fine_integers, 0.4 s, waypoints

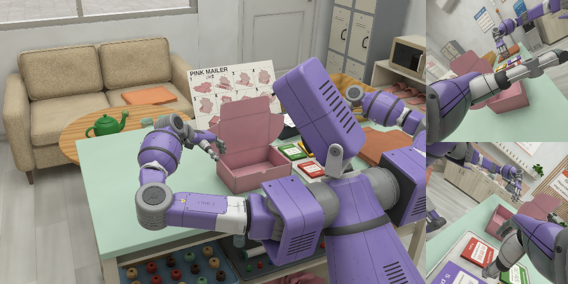R 503 -220 922, 0 18 -98, 1 98 18, 79, tips 17 -1 125, 21 93 126, 4 94 125, -13 93 122. L 507 219 964, 8 -21 -97, -32 92 -23, 86, tips 122 -2 32, 23 -103 121, 5 -103 131, -15 -111 119. Base. Camera -591 642 1679, 81 -32 -48, -37 -93 -1
50346,-22023,92221,147,31240,2908,7892,1747,-61,12473,2105,9307,12571,420,9355,12509,-1294,9348,12193,50682,21928,96387,-5177,30388,-3465,8602,12233,-206,3197,2317,-10269,12100,455,-10348,13104,-1500,-11110,11881,0,0,0

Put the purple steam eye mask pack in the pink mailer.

48909,-28824,90680,378,31443,89,7888,1500,1,12480,2100,9333,12568,408,9324,12555,-1314,9374,12155,50686,21929,96309,-5181,30391,-3446,9600,12222,-121,3086,2476,-12467,11195,451,-12768,12202,-1670,-13259,10744,-5,6,0
